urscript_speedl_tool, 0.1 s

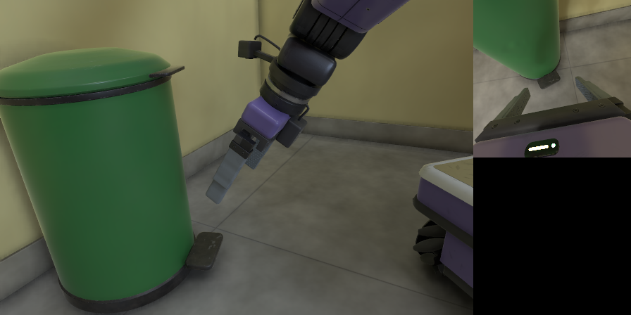R -17 226 459, -47 85 25, 46 0 89, 110. Camera 416, -3 39 92, 100 7 0

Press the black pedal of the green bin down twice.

halt
